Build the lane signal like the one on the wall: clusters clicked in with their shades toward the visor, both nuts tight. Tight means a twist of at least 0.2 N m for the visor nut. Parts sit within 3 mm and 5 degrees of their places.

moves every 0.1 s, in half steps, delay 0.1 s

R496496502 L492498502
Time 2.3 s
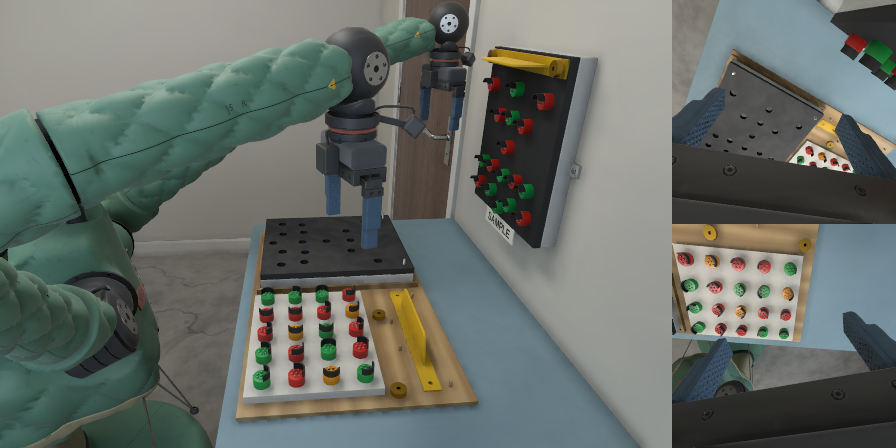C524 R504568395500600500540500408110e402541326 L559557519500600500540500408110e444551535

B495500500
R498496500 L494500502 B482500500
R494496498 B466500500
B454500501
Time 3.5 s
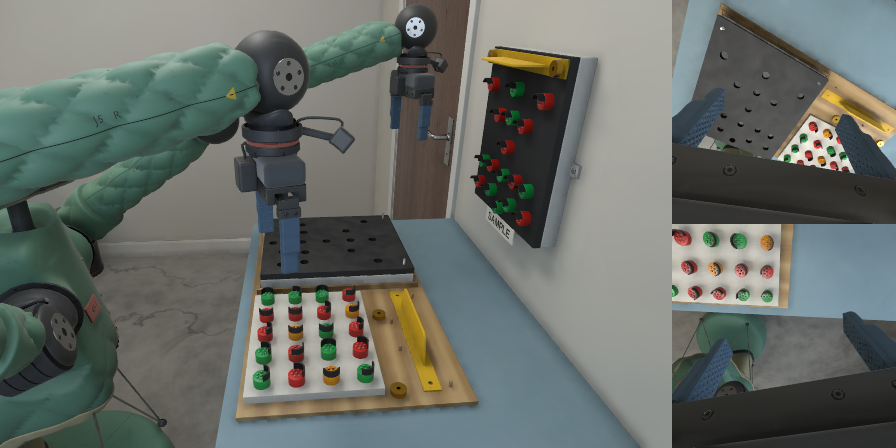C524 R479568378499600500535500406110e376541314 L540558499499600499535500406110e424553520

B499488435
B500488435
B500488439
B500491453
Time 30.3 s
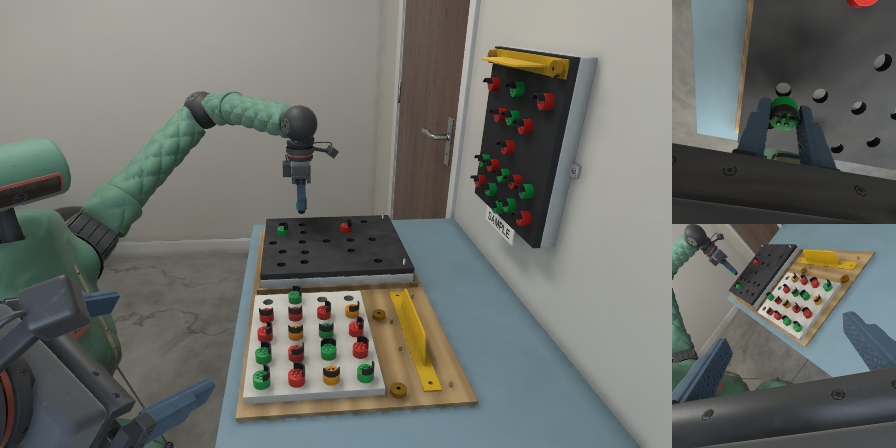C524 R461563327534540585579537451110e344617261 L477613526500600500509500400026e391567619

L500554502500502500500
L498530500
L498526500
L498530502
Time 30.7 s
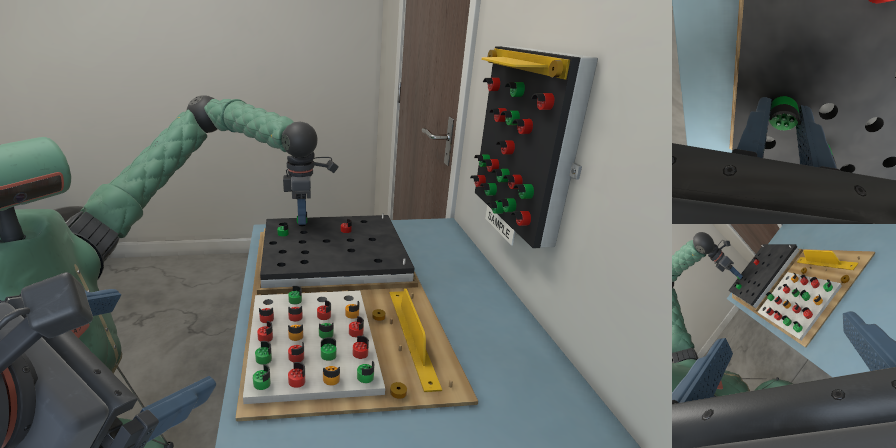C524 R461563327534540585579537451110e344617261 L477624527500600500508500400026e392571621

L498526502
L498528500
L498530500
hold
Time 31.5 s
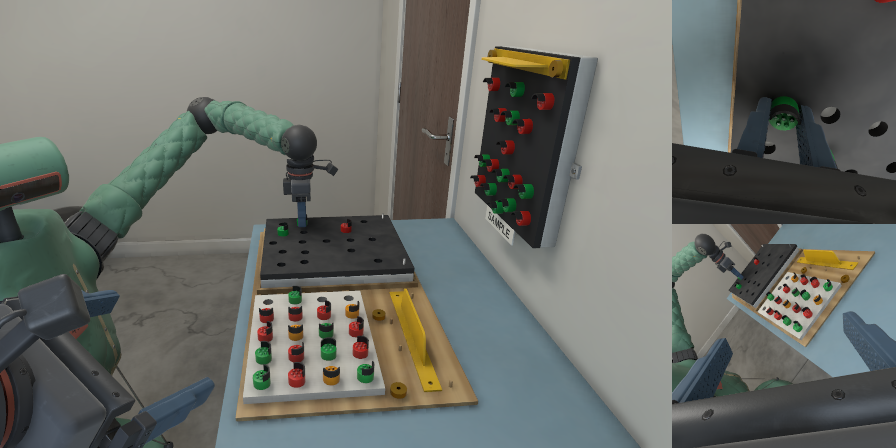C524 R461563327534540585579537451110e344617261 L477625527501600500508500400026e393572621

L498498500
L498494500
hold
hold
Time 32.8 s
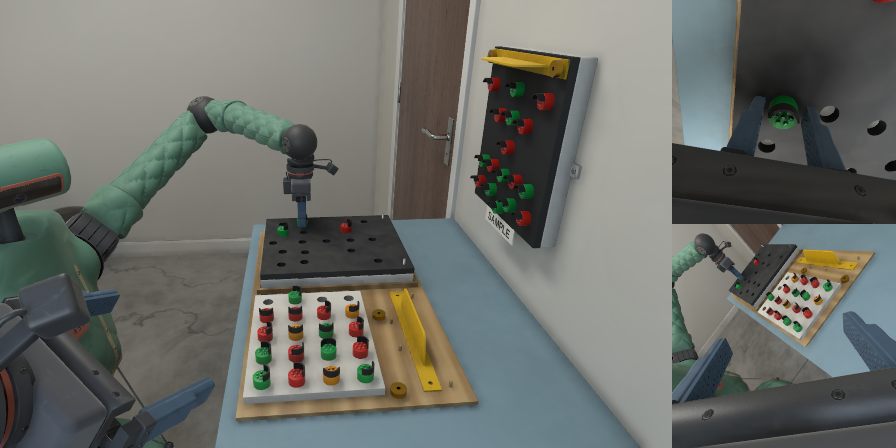C524 R461563327534540585579537451110e344617261 L477625527500600500508500400037e392571621

L498426494500502500500e502470482
L504434460500510500500e524460462
L512464422500518500500e552462444
L518490400500522500500e570470434
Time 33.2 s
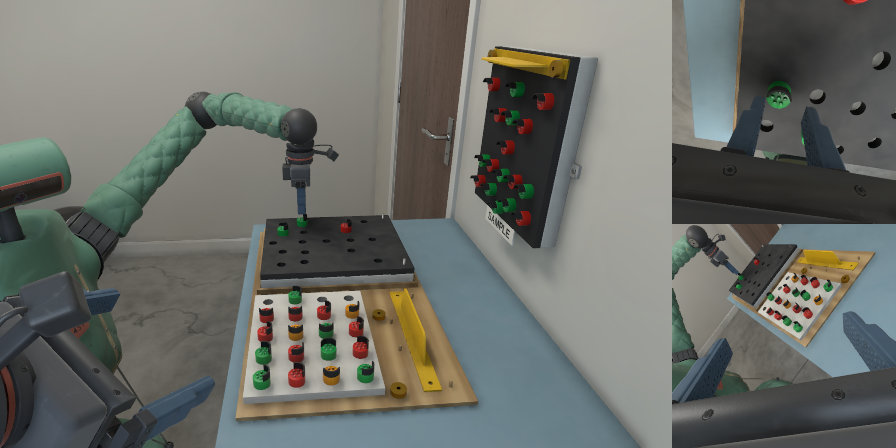C524 R461563327534540585579537451110e344617261 L477613523500600500505500400037e393566617

L518496394500524500500e572472430
L516498394500524500500e572476426
L516498396498524500500e570480424
L518496394498524498500e570482420
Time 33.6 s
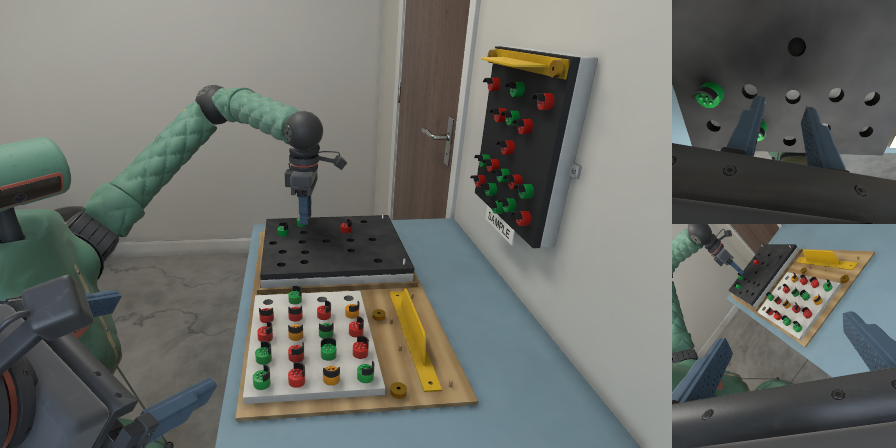C524 R461563327534540585578537451110e344617261 L481612502500600501489500401037e406560603

L518496394500522498500e570486416
L516498392500524500500e570490412
L516498392498524500500e566492410
L518498394498524500500e562494410
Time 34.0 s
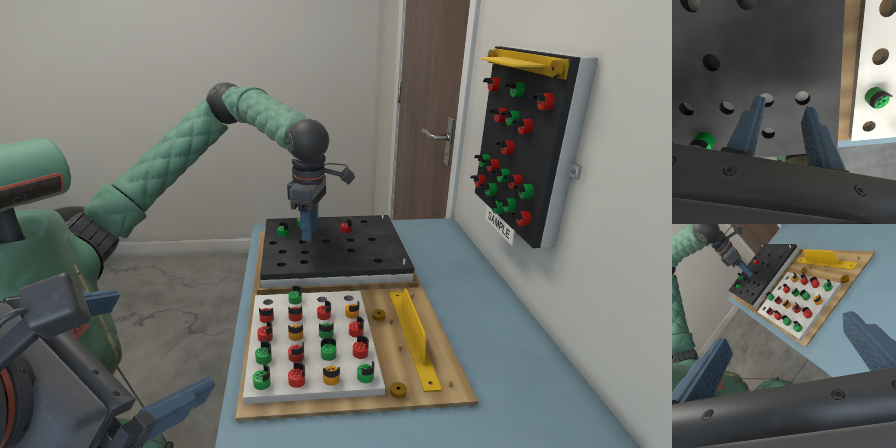C524 R461563327534540585578537451110e344617261 L485612479500600501472501404037e419556587

L518498396500524498500e560498408
L516498396500524498500e558502406
L516498394498522500500e556506402
L518496394498522500500e554508400
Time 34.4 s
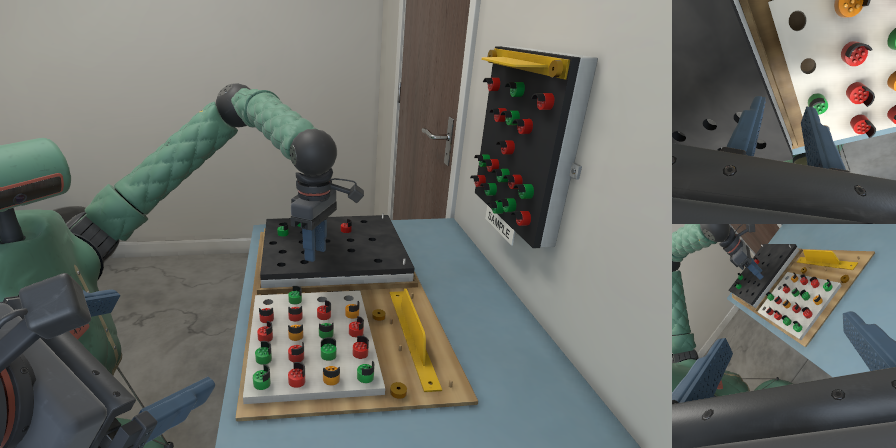C524 R461563327534540585579537451110e344617261 L489612456500600501455501410037e431555568

L518498396500524498500e550510398
L518506394500524498500e550516396
L516514398498524500500e546522400
L512536422498522500500
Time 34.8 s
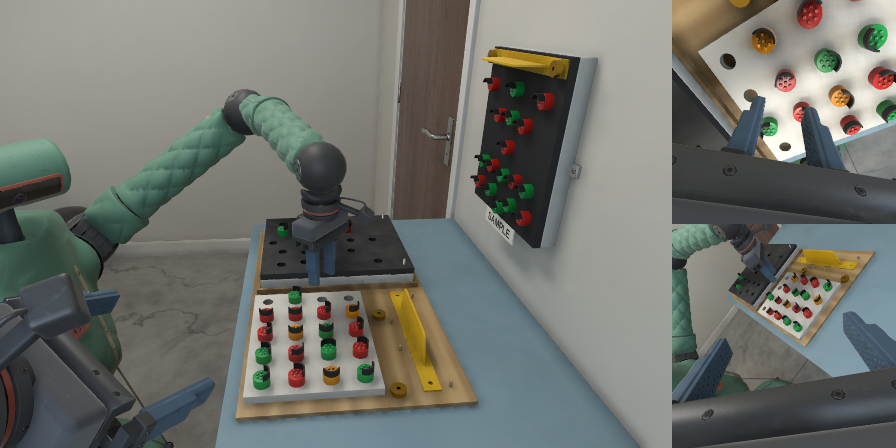C524 R461563327534540585579537451110e344617261 L493613433500600500441500419037e440556548

L508552448500518498500
L502538478500510498500
hold
hold
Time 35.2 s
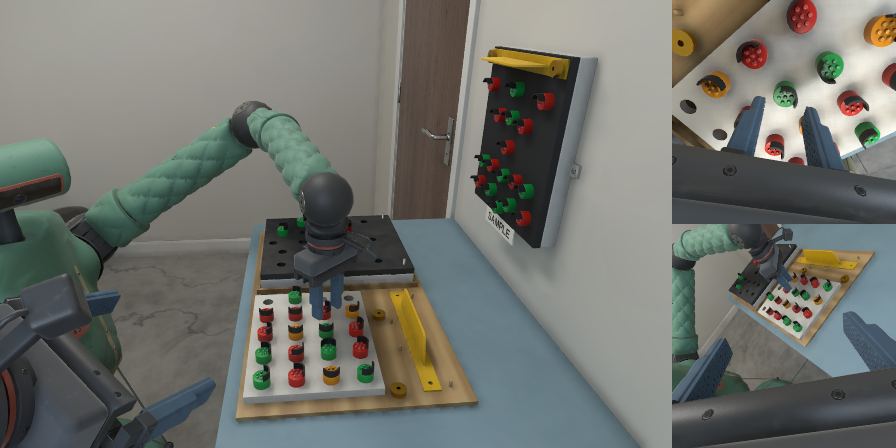C524 R461563327534540585579537451110e345617261 L495622421500600501431501427037e446561538

L498496502
L498502500500502500500
L498528502500506500500
L496550504500510500500e518528496
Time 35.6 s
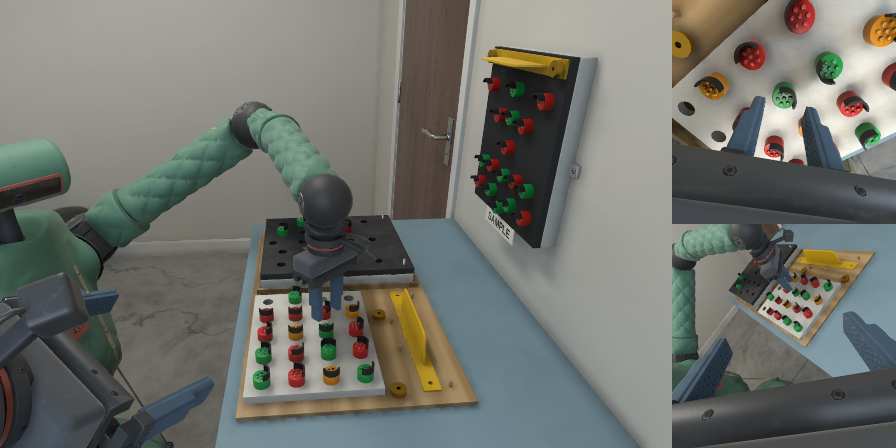C524 R461563327534540585579537451110e344617261 L495622421500600500431500428037e446561538

L498552504e518526496
L498534502e514520492
L496514500e510514492
Le508510490
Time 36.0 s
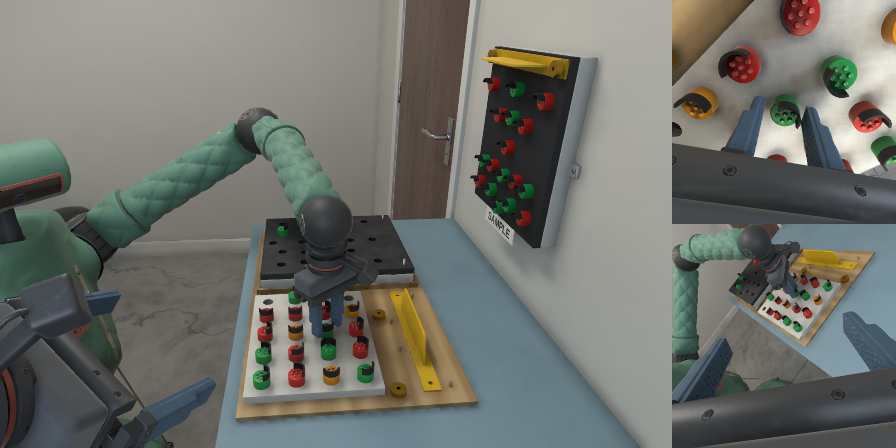C524 R461563327534540585579537451110e344617261 L495632421500600500428500431037e449565539

L498498502
hold
hold
hold
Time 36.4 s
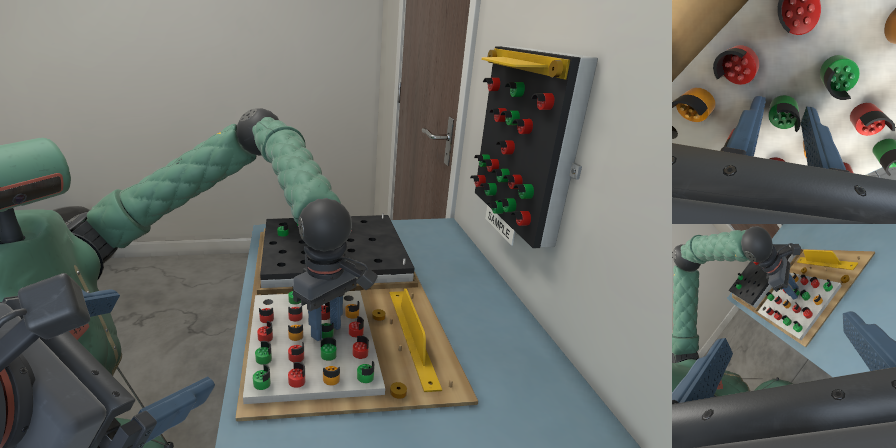C524 R461563327534540585579537451110e344617261 L495632421500600500428500431037e449565539

L498496502
hold
hold
L498496502498500500477
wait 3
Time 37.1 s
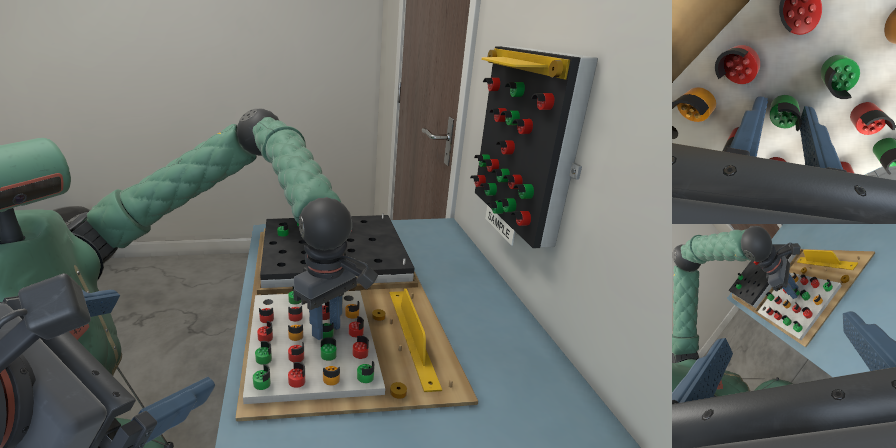C524 R461563327534540585579537451110e344617261 L495632421500600500428500431027e449566539

hold
hold
L498476502
L498436502e492482484
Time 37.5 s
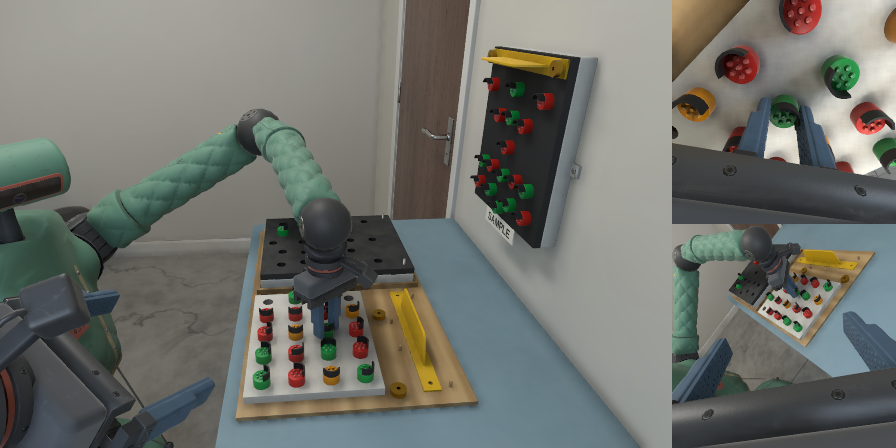C524 R461563327534540585579537451110e344617261 L495632421500600500428500431026e449566539

L498412508500492500500e482468488
L498414520500478500500e478464496
L504434540500466500500
L508454560500460500500
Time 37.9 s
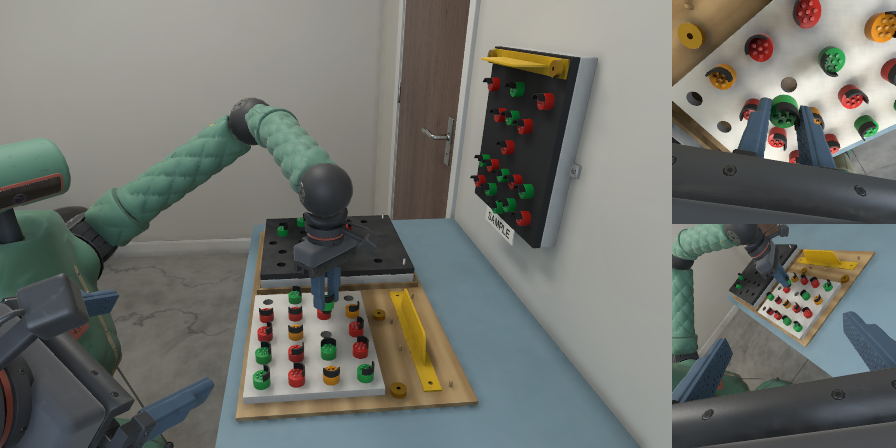C524 R461563327534540585579537451110e344617261 L495616424500600500435500424026e445559540

L510472572500460500500
L510482578500460500500e476486542
L510490578500460500500e476488542
L510492578500460500500e478492542
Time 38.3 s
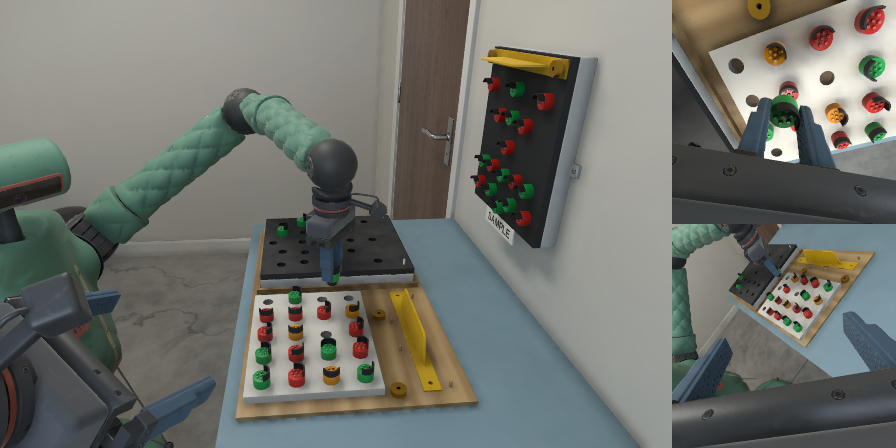C524 R461563328534540585579537451110e344617261 L498611438500600500460500409026e439554549

L510496580500460500500e480496544
L510498580500462500500e480496542
L510496580500462500500e480498540
L510496578500462500500e480498538
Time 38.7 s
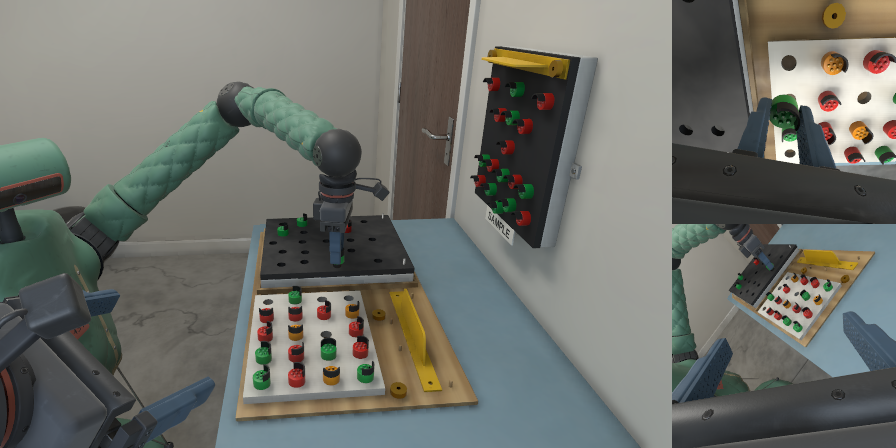C524 R461563327534540585579537451110e344617261 L500611454500600499487499401026e433552561

L510498580500460500500e478498538
L510498580500460500500e478498536
L510496580500460500500e478500534
L510496578502462500500e480502532
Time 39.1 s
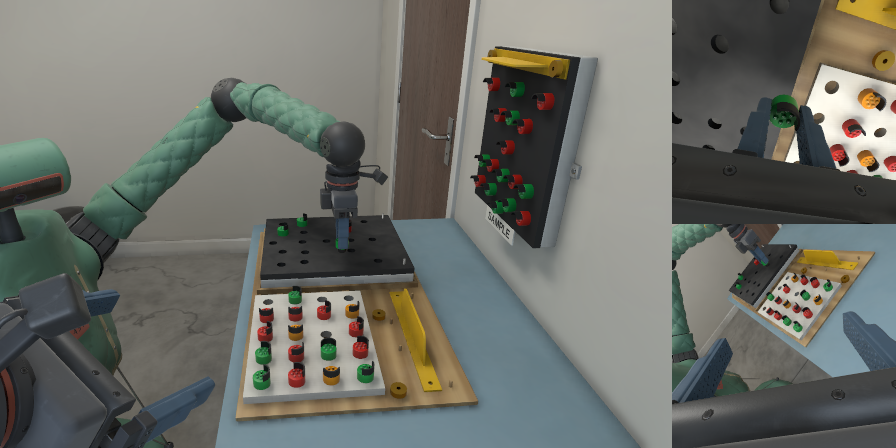C524 R461563327534540585579537451110e344617261 L503611471500600499516499401026e426551571

L512496580502460500500e480500532
L512498580500460500500e480500532
L510498580500460500500e478502532
L510498580500462500500e478504530
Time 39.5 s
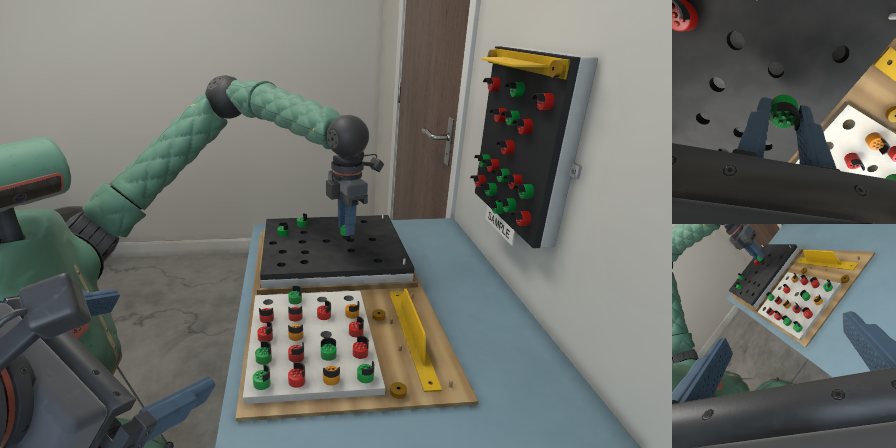C524 R461563327534540585579537451110e344617261 L506611487500600500543500410026e420550579

L510500576500462500500e480504526
L508510570500462500500e484504524
L506512556500470500500
L502504528
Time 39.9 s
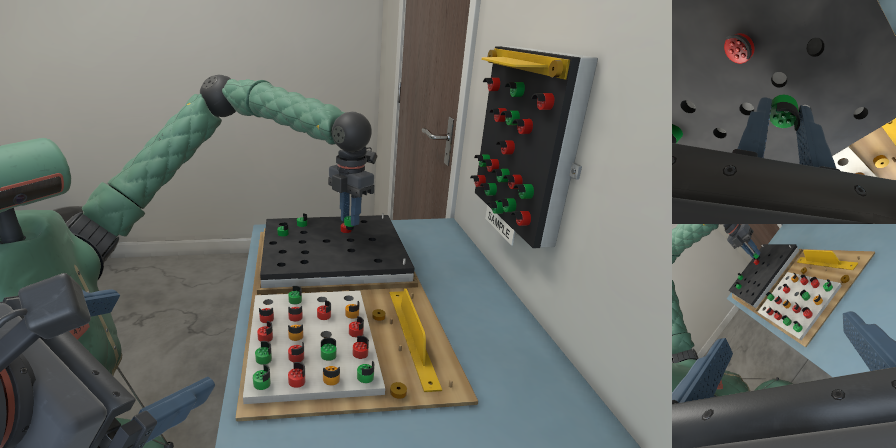C524 R461563327534540585579537451110e344617261 L508613502500600500566500425026e414551587

hold
hold
hold
L500528502500498498500
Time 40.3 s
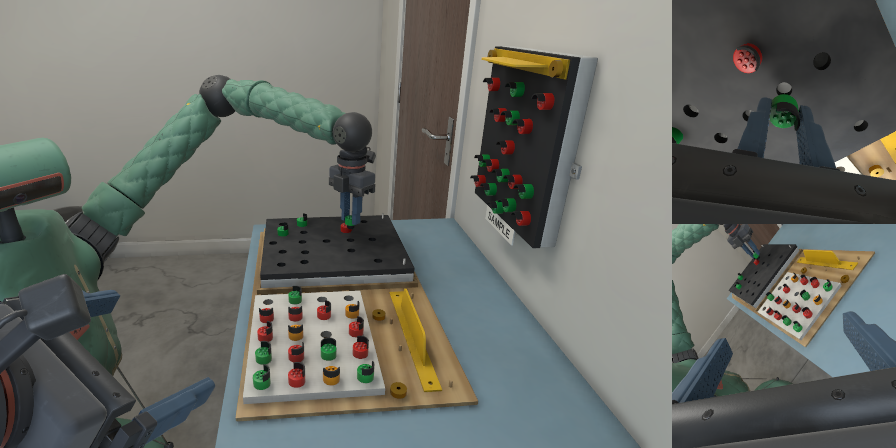C524 R461563327534540585579537451110e344617261 L508613504500600500568500427026e413551588

L500554502
L500554502e520518496
L498534500
L498526500500500500500
